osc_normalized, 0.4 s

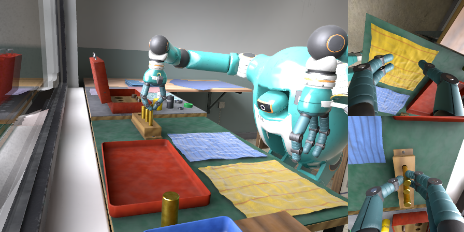R 597 -182 122, 6 -5 -100, 99 -12 7, 4, tips 0 -13 145, 12 7 146, -12 9 147. L 471 402 141, 1 -1 -100, 98 20 1, 53, tips 0 36 145, 12 -34 146, -12 -34 146. Base. Camera 997 754 349, -46 -85 -25, -89 46 6

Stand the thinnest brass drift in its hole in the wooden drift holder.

[0.001, 0.000, -0.063, 0.000, 0.000, 0.000, 1.00, 0.000, 0.000, 0.000, 0.000, 0.000, 0.000, 0.000, 0.000, 0.000, 0.000, 0.000, 0.000, 0.000, 0.000, 0.000, 0.15, 0.000, 0.000, 0.000, 0.000, 0.000, 0.000, 0.000, 0.000, 0.000, 0.000, 0.000, 0.000]
